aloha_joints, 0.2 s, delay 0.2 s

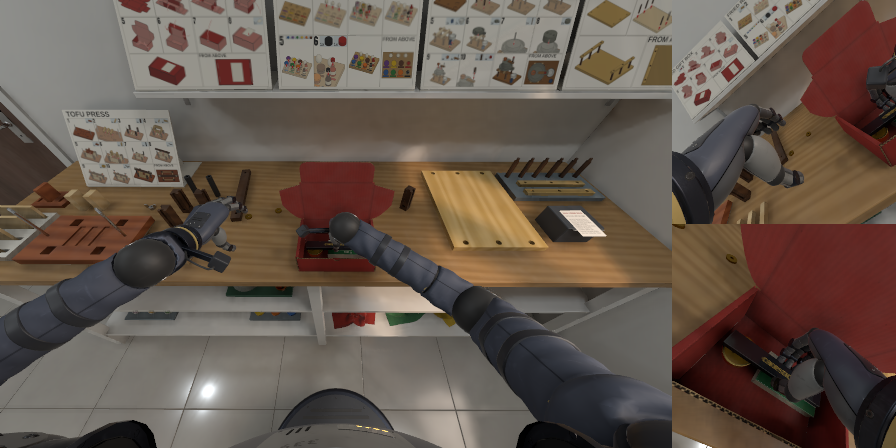R joints 43 12 -59 88 12 -79 55, 578 0 881, 0 0 -100, 100 6 0, 22, tips 16 27 124, 22 63 125, 5 63 125, -12 62 122, -28 60 109. L joints 12 66 -24 137 17 -54 55, 498 245 1048, 46 -8 -88, -87 16 -47, 81, tips 15 1 124, 21 -95 125, 4 -94 125, -12 -95 122, -27 -96 107. Torso joints 762. Base. Head 0 48. Camera 129 0 1472, 67 0 -74, 0 -100 0
[0.204, 1.150, -0.418, 2.386, 0.296, -0.938, 0.958, 0.84, 0.015, 0.001, 0.124, 0.021, -0.095, 0.125, 0.004, -0.094, 0.125, -0.012, -0.095, 0.122, -0.027, -0.096, 0.107, 0.753, 0.204, -1.037, 1.533, 0.214, -1.387, 0.956, 0.22, 0.016, 0.027, 0.124, 0.022, 0.063, 0.125, 0.005, 0.063, 0.125, -0.012, 0.062, 0.122, -0.028, 0.060, 0.109, 0.762, 0.000, 0.000, 0.000, 0.002, 0.836]

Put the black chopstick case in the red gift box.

[0.204, 1.150, -0.418, 2.386, 0.296, -0.938, 0.958, 1.00, 0.015, 0.012, 0.123, 0.021, -0.106, 0.124, 0.004, -0.106, 0.125, -0.012, -0.104, 0.122, -0.028, -0.105, 0.103, 0.751, 0.205, -1.038, 1.536, 0.213, -1.387, 0.957, 0.10, 0.017, 0.026, 0.124, 0.022, 0.063, 0.125, 0.005, 0.063, 0.125, -0.012, 0.063, 0.122, -0.028, 0.061, 0.109, 0.762, 0.000, 0.000, 0.000, 0.004, 0.836]
